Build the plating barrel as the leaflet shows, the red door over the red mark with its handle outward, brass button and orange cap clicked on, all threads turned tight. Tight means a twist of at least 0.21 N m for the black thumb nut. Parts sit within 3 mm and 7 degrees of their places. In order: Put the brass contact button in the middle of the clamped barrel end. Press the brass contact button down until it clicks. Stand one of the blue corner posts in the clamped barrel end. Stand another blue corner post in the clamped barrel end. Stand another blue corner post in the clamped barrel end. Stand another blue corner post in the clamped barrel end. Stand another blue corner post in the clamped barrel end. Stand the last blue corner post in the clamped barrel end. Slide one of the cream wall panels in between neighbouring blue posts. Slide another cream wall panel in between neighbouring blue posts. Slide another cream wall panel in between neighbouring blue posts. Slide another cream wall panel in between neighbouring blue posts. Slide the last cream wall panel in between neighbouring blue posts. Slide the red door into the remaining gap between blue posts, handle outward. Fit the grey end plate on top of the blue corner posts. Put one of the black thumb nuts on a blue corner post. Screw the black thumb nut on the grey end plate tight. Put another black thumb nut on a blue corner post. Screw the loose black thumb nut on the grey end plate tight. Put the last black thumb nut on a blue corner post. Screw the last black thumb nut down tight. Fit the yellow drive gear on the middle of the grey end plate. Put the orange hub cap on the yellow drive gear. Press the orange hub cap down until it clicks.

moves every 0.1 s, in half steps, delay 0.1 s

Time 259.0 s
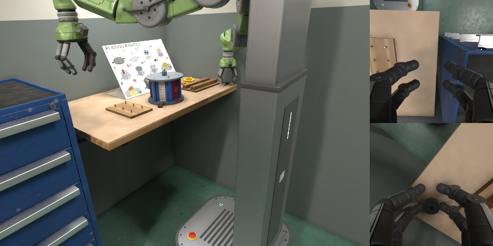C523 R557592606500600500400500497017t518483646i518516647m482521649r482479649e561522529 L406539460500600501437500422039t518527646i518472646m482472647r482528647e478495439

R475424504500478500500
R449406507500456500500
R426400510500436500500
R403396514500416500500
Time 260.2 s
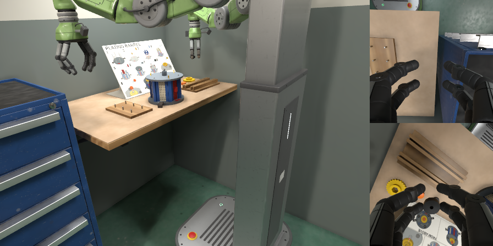C523 R509551607501600500502500400017t518483646i518516647m482521649r482479649e545503540 L406539460500600501437500422039t518527646i518472646m482472647r482528647e478495439

R412500463501398502500
R414498456501398502500
R419498450500398500500
R419496444500398500500
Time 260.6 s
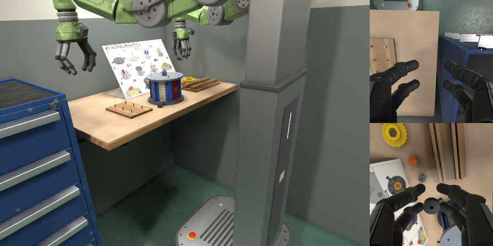C523 R490551600501600500569500428017t518483646i518516647m482521649r482479649e537499540 L406539460500600501437500422039t518527646i518472646m482472647r482528647e478496439

R423498439498398501500
R426498434500398503500
R430498425500398503500
R435500419500398500500
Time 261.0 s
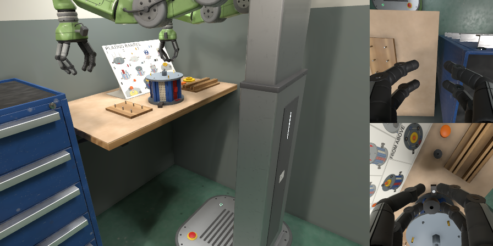C523 R473551588501600500600500493017t518483646i518516647m482521649r482479649e531496537 L406539460500600501437500422039t518527646i518472646m482472647r482528647e478496439

R437498415500398500500
R437498409498396501500
R442498405498400501500 L502498499
R450498409498408501500
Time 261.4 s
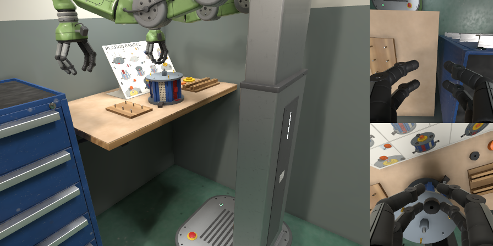C523 R459551570501600501578499562017t518483646i518516647m482521649r482479649e525493531 L406539460500600501437500422039t518527646i518472646m482472647r482528647e478496439

R461498419500420500500
R474500439500442500500
R484498461498466501500
R495498484498484501500
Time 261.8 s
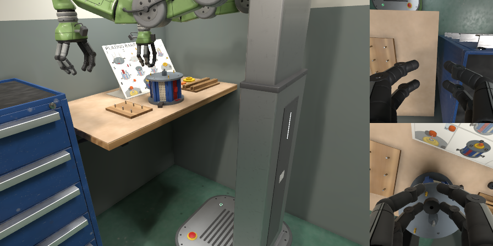C523 R450551553501600501532499595017t518483646i518516647m482521649r482479649e522491525 L406539460500600501437501422039t518527646i518472646m482472647r482528647e478496439

hold
hold
R503498500
hold
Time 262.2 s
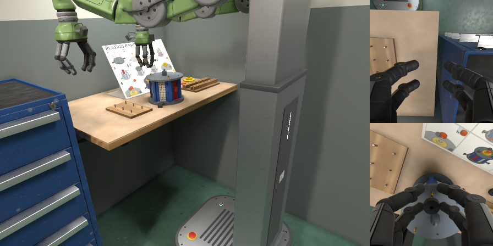C523 R449551551500600501525499597017t518484646i518516647m482521649r482479649e521491524 L406539460500600501437501422039t518527646i518472646m482472647r482528647e478496439

R502500499498496501500
R503504497498486501500
R503508497500472500500
R505512496500462500500
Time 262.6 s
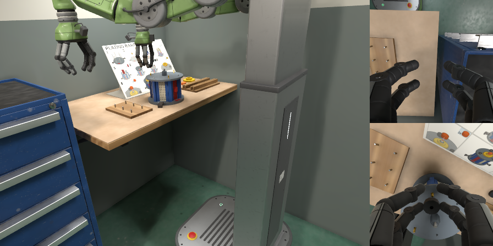C523 R449552551500600500521500598017t518484646i518516647m482521649r482479649e522491524 L406539460500600501437501422039t518527646i518472646m482472647r482528647e478496439

R503514495499458498500
R503516495499456498500
R502512493500458500500
R503510495500466500500
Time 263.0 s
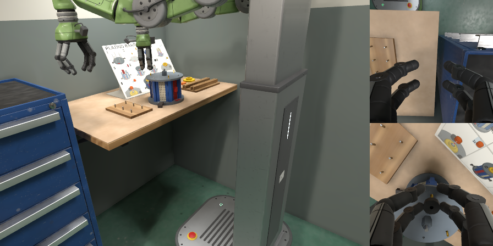C523 R449555550501600500492500600017t518484646i518516647m482521649r482479649e521491524 L406539460500600501437501422039t518527646i518472646m482472647r482528647e478496439

R505508496500476500500
R503508497500488500500
R502510499500494500500
R503512500
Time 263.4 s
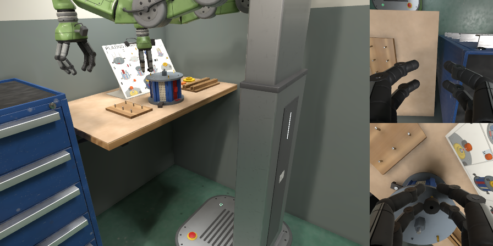C523 R449557549501600500474500597017t518484646i518516647m482521649r482479649e522492524 L406539460500600501437501422039t518527646i518472646m482472647r482528647e478496439

R503514500
R503516500
R503512500
R503506500
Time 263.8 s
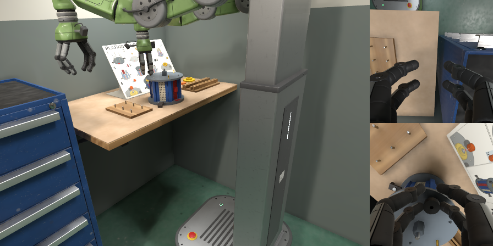C523 R449560549501600500473501596017t518484646i518516647m482521649r482479649e521493524 L406539460500600501437501422039t518527646i518472646m482472647r482528647e478496439

R504502502500514500500
R502502506498538501500
R503502510498568501500
R504502515500598500500e496506508 Le498502501
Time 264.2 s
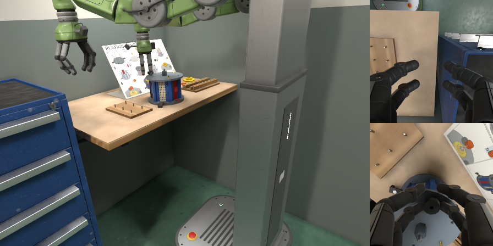C523 R449561550501600499485501599017t518484646i518516647m482521649r482479649e521494524 L406539460500600501437501422039t518527646i518472646m482472647r482528647e478496439

R507502515500616500500
R510500515500624500500
R514500514500626500500
R517500512500626500500
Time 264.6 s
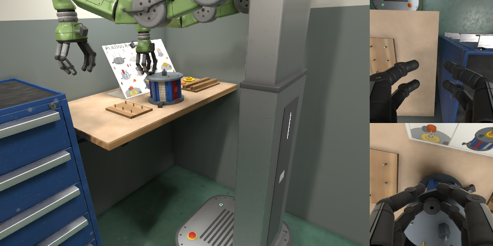C523 R450561553500600498557501582017t518484646i518516647m482521649r482480649e522496525 L406539460500600501437501422039t518527646i518472646m482472647r482528647e478496439

R519500508500624500500
R521500504500624500500
R520500499500624500500
R519500495500624500500
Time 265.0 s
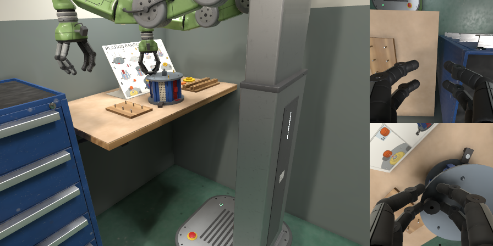C523 R453561554499600499600501507017t518484646i518516647m482520649r482480649e525501525 L406539460500600501437501422039t518527646i518472646m482472647r482528647e478496439

R518500493499622498500
R517500489499624498500
R513500487500624500500
R510500484500624500500
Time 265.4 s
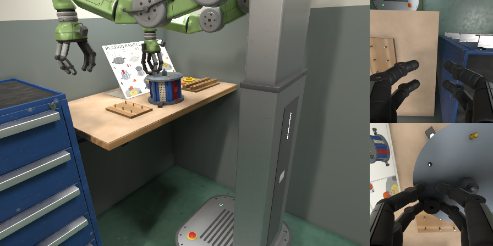C523 R456561553498600499569501427017t518484646i518516647m482520649r482480649e528505524 L406539460500600501437501422039t518527646i518472646m482472647r482528647e478496439

R506500482499624498500
R503500482499624498500
R499500483500624500500
R495500484498624501500
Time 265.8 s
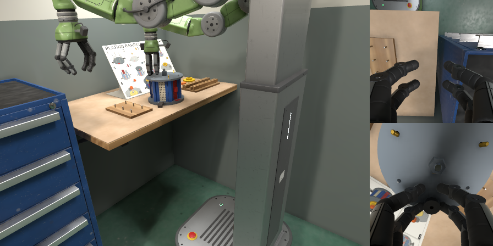C523 R457561550499600501487501401017t518484646i518516647m482520649r482480649e530509522 L406539460500600501437501422039t518527646i518472646m482472647r482528647e478496439

R492500486498624501500
R488498489499624498500e483502501
R487500490499624498500e480502503
R485500494500622500500e481500502
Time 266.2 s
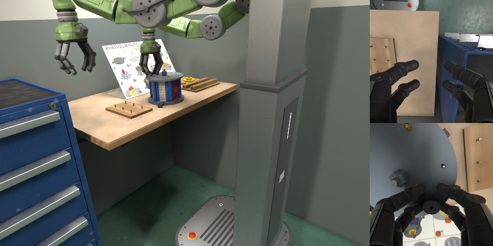C523 R455561547500600501415500447017t518484646i518516647m482520649r482480649e528512521 L406539460500600501437500422039t518527646i518472646m482472647r482528647e478496439

R486498498498622501500e481504505
R484498503498624501500e488500504 Le500492500
R487498506498612501500
R491498505500588500500
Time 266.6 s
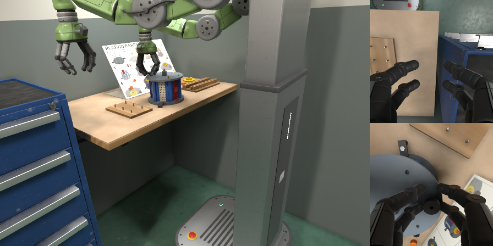C523 R452561546501600501405500532017t518484646i518516647m482520649r482480649e524512522 L406539460500600501437501422039t518527646i518472646m482472647r482528647e478496439

R495500504500556500500
hold
R503498500500506500500
hold
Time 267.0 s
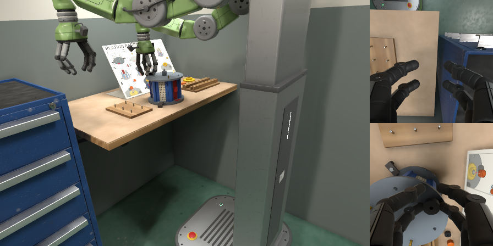C523 R450561547501600500428501569017t518484646i518516647m482520649r482479649e522512523 L406539460500600501437501422039t518527646i518472646m482472647r482528647e478495439

hold
Rm500509500r500491500
Rm500508499
hold
Rm500507499r500494499
